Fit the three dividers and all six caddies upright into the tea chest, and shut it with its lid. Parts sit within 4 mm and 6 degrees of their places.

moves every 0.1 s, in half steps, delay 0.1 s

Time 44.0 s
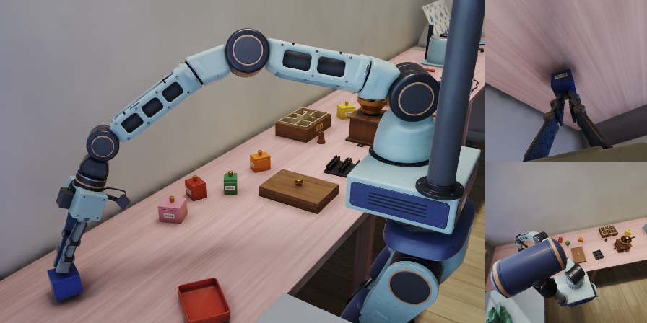C526 R399660469461589476552500415012e501557508

R551460584500512500500
R553468589498514499500
R553476589499514497500
R555480590501512498500
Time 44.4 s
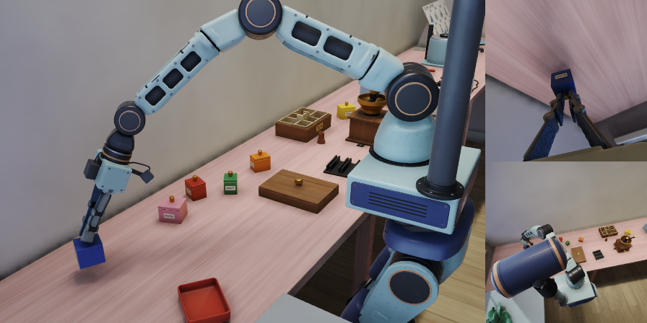C526 R410653488458588480543500410012e509540519

R557482590501512498500
R555482590501514498500
R553484589501514498500
R555486590501514498500
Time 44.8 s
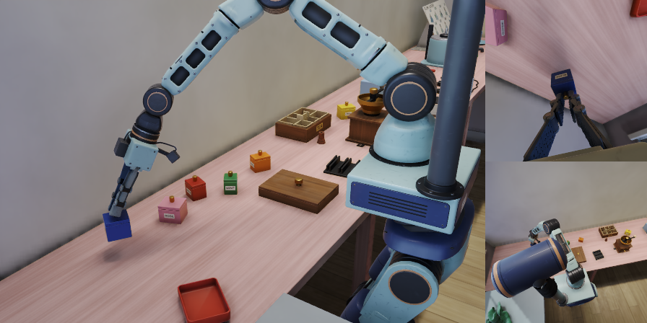C526 R422649507456589484534500406012e519529529

R557486592501514498500
R556486588500512500500
R556486588500512500500
R555486590500514500500
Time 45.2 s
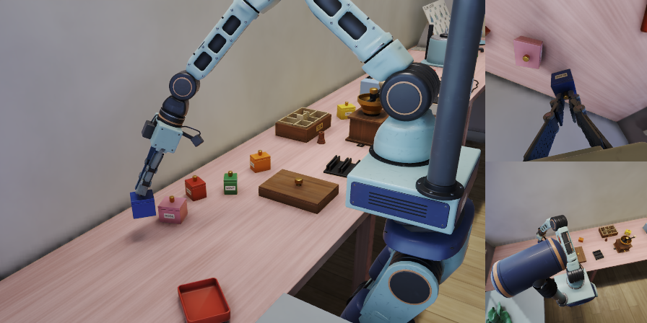C526 R434645527455588489524500403012e530522538

R557488592501514498500
R556490588499514497500
R555490590501514498500
R557490590500514500500
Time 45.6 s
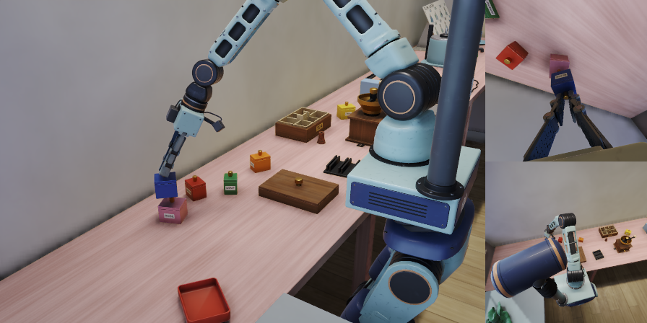C526 R447643547455589494514500401012e540518547

R555488590500512500500
R558490593500514500500
R555492590500514500500
R557492590500514500500
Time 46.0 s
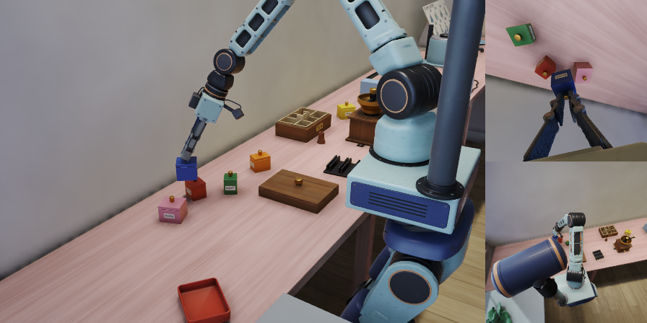C526 R459641567454589498504500400012e552516554

R559492591501514498500
R559494591501514498500
R557494590500514500500
R559496591500514500500
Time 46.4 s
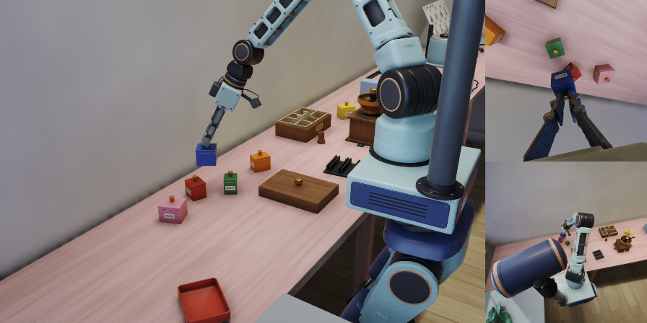C526 R472639587454589503493500400012e563516561

R559496591500514500500
R557496586500514500500
R558496588500514500500
R560496589500514500500
